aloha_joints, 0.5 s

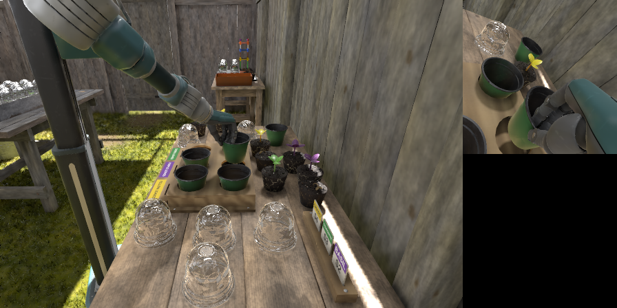R joints 24 85 -72 122 -17 -18 87, 394 -255 148, 21 11 -97, 88 41 23, 0, tips 15 40 125, 21 57 126, 4 52 124, -13 52 122, -28 52 110. Torso joints 853. Base. Camera 153 -1007 470, 31 85 -43, 94 -34 -1
[0.418, 1.487, -1.261, 2.127, -0.297, -0.309, 1.516, 0.00, 0.015, 0.040, 0.125, 0.021, 0.057, 0.126, 0.004, 0.052, 0.124, -0.013, 0.052, 0.122, -0.028, 0.052, 0.110, 0.853, 0.000, 0.000, 0.000]

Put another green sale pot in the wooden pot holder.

[0.396, 1.484, -1.257, 2.116, -0.352, -0.302, 1.563, 0.00, 0.015, 0.053, 0.121, 0.020, 0.049, 0.123, 0.004, 0.053, 0.124, -0.012, 0.048, 0.121, -0.028, 0.053, 0.110, 0.853, 0.000, 0.000, 0.000]
